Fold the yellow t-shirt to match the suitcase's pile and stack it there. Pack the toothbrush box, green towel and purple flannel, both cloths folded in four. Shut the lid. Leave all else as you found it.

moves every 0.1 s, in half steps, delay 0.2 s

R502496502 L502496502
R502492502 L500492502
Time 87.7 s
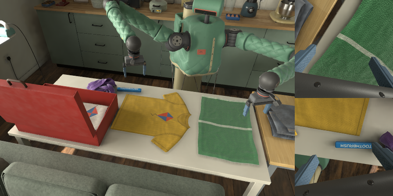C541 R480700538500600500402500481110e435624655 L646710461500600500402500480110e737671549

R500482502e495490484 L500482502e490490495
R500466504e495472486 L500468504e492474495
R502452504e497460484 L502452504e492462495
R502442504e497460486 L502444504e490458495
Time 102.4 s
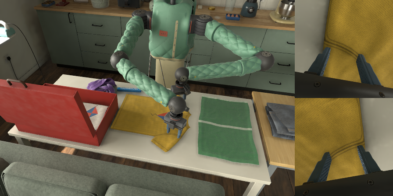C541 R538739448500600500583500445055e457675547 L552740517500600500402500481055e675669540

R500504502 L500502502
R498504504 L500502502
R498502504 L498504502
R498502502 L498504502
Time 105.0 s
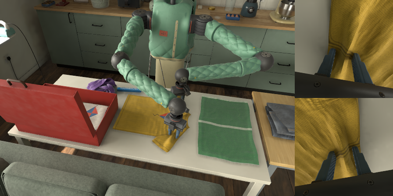C541 R538741448499600500583501445035e458677547 L552741517499600500402499481035e675671540

hold
R500502502500500498493 L500502502500502500493
hold
R498502504
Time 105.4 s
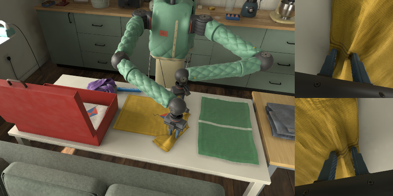C541 R538741448499600500583501445030e458677547 L552741517500600499402500481030e674670540

L498502504
R498502502498500500494 L498502504500500500494
hold
R498502502500500500500
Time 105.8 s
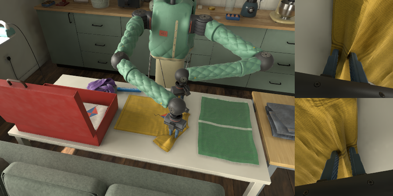C541 R538741448500600500583500445023e458677547 L552741517500600499402500482023e675670540

hold
R500502502500500500493 L500504502502500498493
hold
L500502504
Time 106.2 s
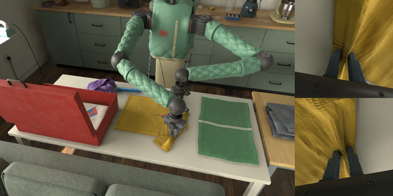C541 R538741448500600500583500445018e458677547 L552741517499600499402499482018e675671540

L500502504500500500500
R498504502500500500494 L500502504500500500494
R498502502500500500494 L500502504500500500494
hold
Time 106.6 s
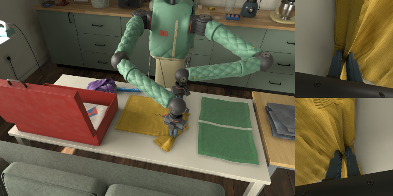C541 R538741448500600500583500445011e458677547 L552741517500600500402500482011e674671540

hold
hold
R498502502498500500490 L500504504500500498490
hold
L500502504
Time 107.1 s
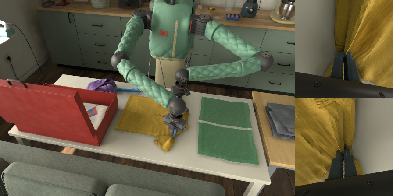C541 R538741448500600500583500445004e458677547 L552741517499600500402499482004e675671540

hold
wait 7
R498492504 L498492502
R496478506 L496478500502500500500
R494458506500498498500 L492460498
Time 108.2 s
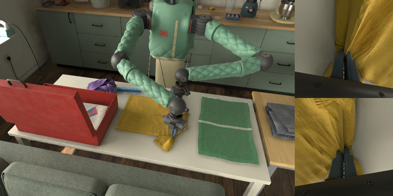C541 R538741449500600500583500445004e458677547 L552741517500600499402500482004e675671540

R491442509 L488442499
R483430511500496500500 L480430503500504498500
R479422513500492500500 L474424504500508498500e477466483
R473422512500492500500e492468498 L470422504500508500500
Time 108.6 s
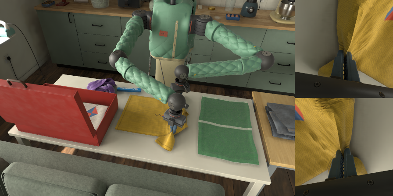C541 R536733450500600500584500445004e455674547 L550733516500600500402500482004e674668539

R469424512500492500500e488466501 L468424504500508500500
R467424510500492500500e490470501 L466428506500508500500
R467426510500492500500e488470503 L464428508500508500500
R465428510500494500500 L460428508502506500500
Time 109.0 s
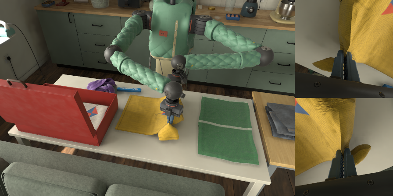C541 R531717452500600500587500451004e449666548 L544717517500600500401500488004e669659536

R465430512500494500500 L456430509500506500500
R461432512 L455432511500504500500
R461432512502496500500 L453434513500504500500
R461434512502494500500 L453434511500506498500
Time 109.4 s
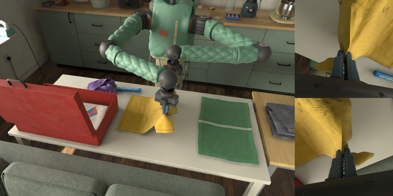C541 R523702453500600500589500454004e442658550 L535702518500600500400500493004e661653532

R459434513500494500500e488472505 L454434509500506500500
R459432513500494500500e485470509 L458432509500504500500
R457430511e487472509 L463430510500506500500
R457428511 L470428508498508500500
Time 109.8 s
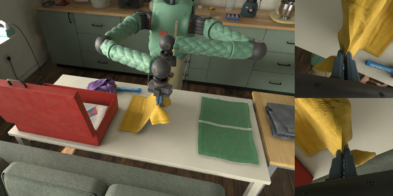C541 R515689455500600500591500458004e436652553 L526689520500600501400500496004e651646529

R459432513498500500500 L478434505498510500500
R459428511496504500500 L484428501498510500500
R460428508496508500500 L488428501498512500500
R458426507498510500500e496468506 L488426501496514500500e480470501
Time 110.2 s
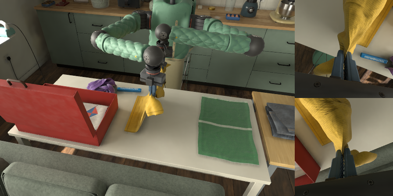C541 R506674457500600499591499458004e430645556 L520674521500600500400500502004e645638527

R460428506498510500500 L490430499496516500500e480470501
R460428508496512500500 L492430497496516500500e480472501
R458432507496514502500 L492432495496518500500e484460505
R460444502496518500500 L493444488496524498500e489448511
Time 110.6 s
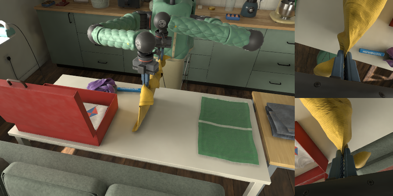C541 R498659458500600497587499452004e426637559 L518659520500600498401500512004e641631528

R464458500494522498500 L497458484494528498500e493464508
R468474500492528498500 L507474476494530498500
R474480498492530498500 L518482467492532498500
R478486495494532498500 L529488456492532498500
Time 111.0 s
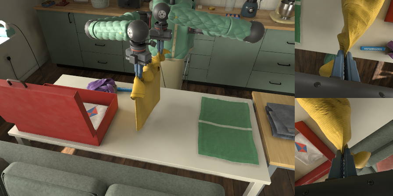C541 R490649458500600494580496440004e422631562 L517649517500600494404501529004e640620530

R480488495494532496500 L537488450492530497500
R482488495492530497500 L543488443494530496500
R482488495492530498500 L542488439494530496500
R484490493494530498500 L542490435492530498500e522516503
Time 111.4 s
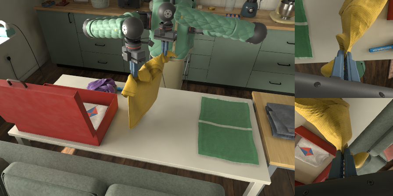C541 R485647457500599489564492423004e419631564 L524647506499599489413505550004e644622531

R486490493494530496500 L542492435492530498500
R485492491492530497500 L540492433492530497500
R487494489492530498500 L538494432494530496500
R489496487494530498500e516498493 L530496430492530497500
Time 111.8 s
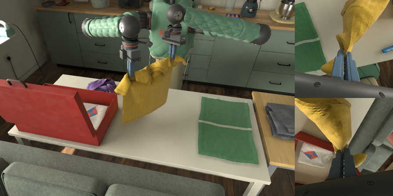C541 R481645455498599484545487412004e417630565 L533646492498599485427509568004e651624533

R491496487494530496500 L524498430492530497500
R493494484492530495500 L520496429492530497500e490510493
R493498482492530495500 L515496425490528495500
R493498480490526495500 L511496423490526495500
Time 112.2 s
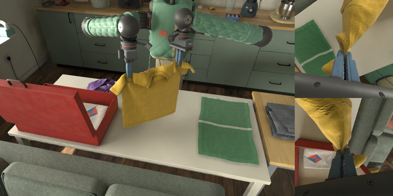C541 R479645451496598480525481405004e417629565 L539645477496598481443514581004e653627533

R493500478490524495500 L507498423490526493500
R493500476492524495500 L505498424490526495500
R497500476492524495500 L503500424490524495500e463508484
R497500476492524495500 L503502422492522495500e459506484
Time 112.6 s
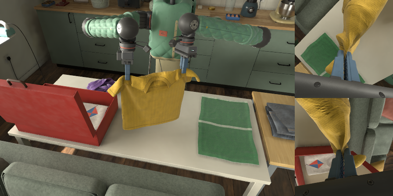C541 R478645446496597474505474403004e418630565 L542646460496597475461522590004e652628532

R497500476492522495500 L501500424492522495500e455508483
R494502474492522495500 L499502424492522495500e451510481
R494502474492522495500 L497502424490522495500e449510481
R494502474492522495500 L493502422490522495500e441520478
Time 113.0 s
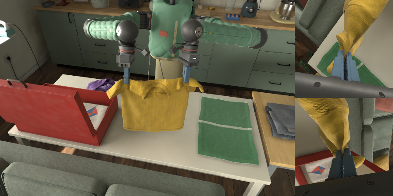C541 R478646440495595470488469406004e420631563 L543647443495596471477528593004e646628530

R496504474492520495500 L491504424492520495500e434526476
R496504474492518497500 L492506432492518497500
R499504478494516496500 L490502440492516497500
R499500486496512496500 L493500456494512496500
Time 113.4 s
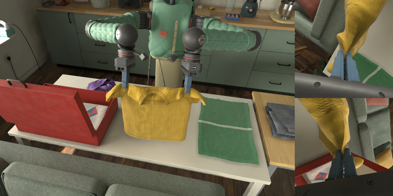C541 R477648434494594466473465410004e423631562 L542648426494594467493533594004e638630527

R498498492496508498500 L492500472496508498500
L495498490
hold
hold
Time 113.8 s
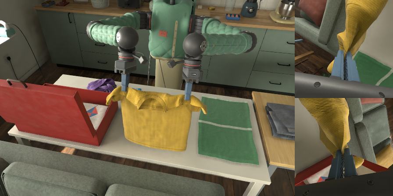C541 R477649430492593463465463414004e425632560 L541649417493593464501536593004e632631525

hold
hold
R498498502500502498500
hold
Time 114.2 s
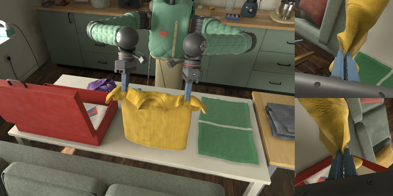C541 R477649430492593463465463414004e426632560 L541649417493593464501537593004e631631525

hold
hold
hold
L500496502
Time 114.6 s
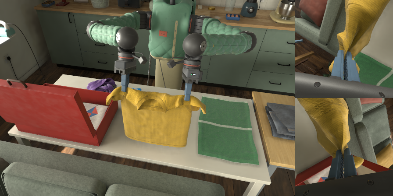C541 R476649430493593463465463414004e426632560 L541649417493593464501537593004e631631525

hold
hold
hold
hold
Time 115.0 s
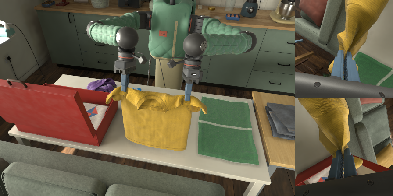C541 R476649430493593463465463414004e426632560 L541649417493593464501536593004e631631525

R500496504 L498496504
hold
hold
hold
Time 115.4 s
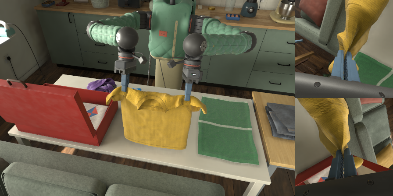C541 R477649430493593463465463414004e426632560 L541649417493593464501537593004e631631525

hold
hold
hold
hold
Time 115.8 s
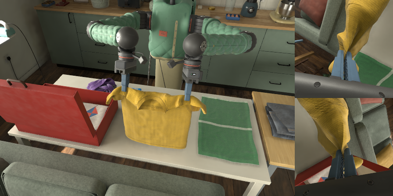C541 R477649430493593463465463414004e426632560 L541649417493593464501537593004e631631525

hold
hold
hold
hold
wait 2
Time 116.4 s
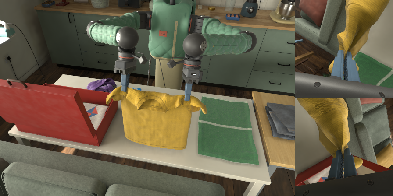C541 R477649430493593463465463414004e426632560 L541649417493593464501537593004e631631525

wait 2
R498504508 L497504508
R497514514 L497512514
R495526522 L495522522
R496534528 L494530530
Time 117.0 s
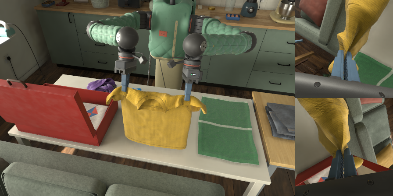C541 R477649430493593463465463414004e425633560 L541650417493593464501537593004e632632525

R498540536e478528507 L496538538
R499542542 L499542542e516528499
R501542546 L499542546498502500500
R501542548498500500500 L501540548
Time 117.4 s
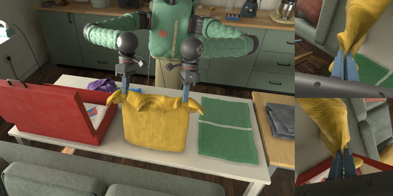C541 R476657436493593463465463414004e418637563 L540657423493593463501537593004e637636525

R503544550 L503540550498500500500
R503540550498500500500 L503540550498500500500
R505540550 L503540552
R505540552498500500500 L505540552498502500500e522524505
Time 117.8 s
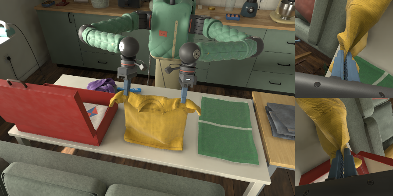C541 R477666445492592462465462415004e409642568 L541666432493592462501538592004e645640527

R505538552 L507538550
R507538550498502500500 L507538550498500500500
R507540550 L507542550
R507542550498500500500e481526513 L507542550498500500500
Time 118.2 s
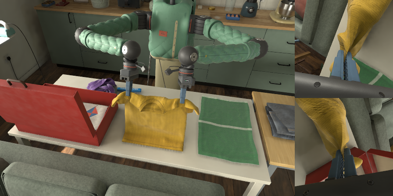C541 R478675456492591460465460415004e401647573 L542675442492591460501540592004e653644530

R507540548e485522511 L507538548
R509540550498500500500 L507538550498500500500
R507540552 L507542552
R509538550498500500500 L509538550
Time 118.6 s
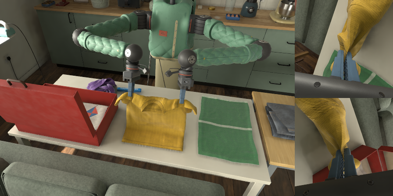C541 R479684465492591459465459416004e396651577 L543684452492591459501541591004e660648532

R509540550 L509540550498500500500
R509542550498500500500 L509540548e516524507
R509540550 L509542550e514518507
R509540548e489522509 L509540550
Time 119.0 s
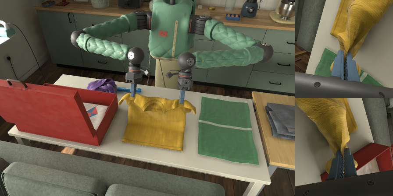C541 R481694476492590458465458416004e391656581 L545693463492590458501543590004e666653534

R509542548 L509540548
R509540550 L509542548
R509542548 L509544548
R509542546 L509542548
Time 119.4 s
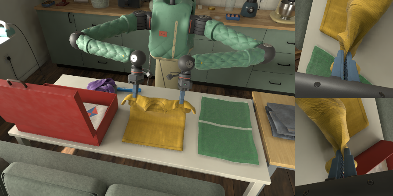C541 R483703486491590457465457417004e387660585 L547703473492590457500543590004e671656537

R511544549 L509540550
R509542550 L509540550
R509542550 L509542548
R509542548 L509542548
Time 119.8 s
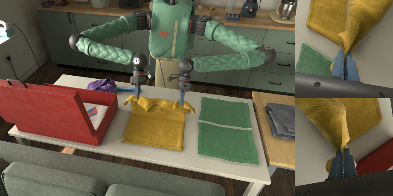C541 R485713496492590457465457417004e384665588 L549713482492590457500543590004e675661540

R509542548504500500500 L509544550504500500500
R509542550508500500500e498520504 L509542550506502500500e504518506
R511542549508500498500e500520504 L509544550508502500500
R511542549508500498500 L509542550508500498500
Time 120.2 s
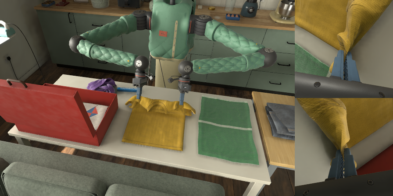C541 R487722506492590458465458416004e382671591 L551722492492590458500542591004e679666542

R509540546508502498500 L511540545508500498500
R507534542508502498500 L509532542508500498500
R504522532506500500500 L506522532506500498500
R503514522504500500500 L503514522506500498500
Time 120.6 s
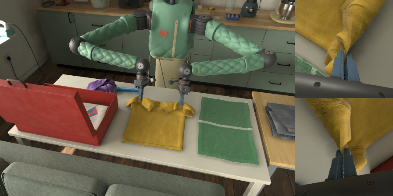C541 R489731515493593464464463414004e381675593 L553731502493593463501537593004e681669544

R503508514 L501506514
R500502506502500500500
hold
hold
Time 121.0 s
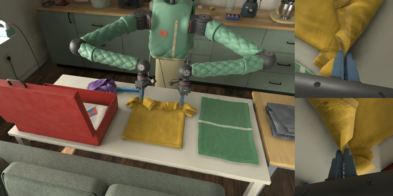C541 R490736520493594467464466413004e381677593 L554735507494594467501533594004e681671544

R500496502
hold
L500498502
R502498502
L502498502
hold
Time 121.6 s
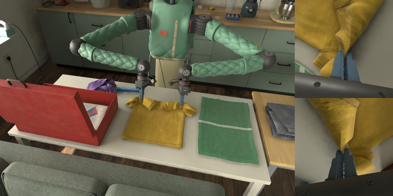C541 R490735520493594467464467413004e381677593 L554735507494594467501533594004e681671544

hold
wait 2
R498498504500500498511 L498498504500500500511
R496498506502500498526 L496498506502500502526
R496498506504500500500 L496496506504500502500
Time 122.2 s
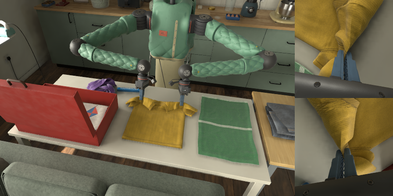C541 R491736520493594467464467413004e381677593 L554736507494594467501533594004e682671544

R496496504504500500531 L498496506504500500535
R498498506504500500500 L500498506504502498500
R500498506504500500515 L500498508504502498515
R502498506504500498500 L500496508504500500500
